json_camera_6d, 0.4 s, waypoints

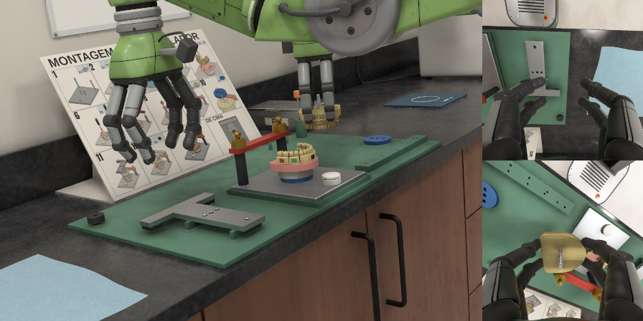R 136 -88 1101, 12 96 25, -15 27 -95, 59, tips 18 -38 147, 18 37 146, -18 37 146, -18 -38 146. L -108 -20 843, 13 96 25, -66 27 -70, 53, tips 18 35 146, 18 -35 147, -18 -35 147, -18 35 147. Base. Camera 327, -13 -96 -25
{"right": {"position": [0.136, -0.088, 1.101], "rotation": [0.981, -0.080, -0.176, -0.149, 0.268, -0.952], "gripper": 0.059, "thumb": [0.018, -0.038, 0.147], "index": [0.018, 0.037, 0.146], "middle": [-0.018, 0.037, 0.146], "ring": [-0.018, -0.038, 0.146]}, "left": {"position": [-0.108, -0.020, 0.843], "rotation": [0.741, 0.071, -0.667, -0.658, 0.268, -0.703], "gripper": 0.053, "thumb": [0.018, 0.035, 0.146], "index": [0.018, -0.035, 0.147], "middle": [-0.018, -0.035, 0.147], "ring": [-0.018, 0.035, 0.147]}, "base": [0.000, 0.000, 0.000]}

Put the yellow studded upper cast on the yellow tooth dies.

{"right": {"position": [0.107, -0.090, 1.062], "rotation": [0.930, -0.198, 0.309, 0.346, 0.192, -0.919], "gripper": 0.044, "thumb": [0.018, -0.024, 0.144], "index": [0.018, 0.016, 0.143], "middle": [-0.018, 0.017, 0.142], "ring": [-0.018, -0.017, 0.143]}, "left": {"position": [-0.108, -0.020, 0.843], "rotation": [0.741, 0.071, -0.667, -0.658, 0.269, -0.703], "gripper": 0.053, "thumb": [0.018, 0.034, 0.146], "index": [0.018, -0.034, 0.147], "middle": [-0.018, -0.035, 0.147], "ring": [-0.018, 0.035, 0.147]}, "base": [0.000, 0.000, 0.000]}
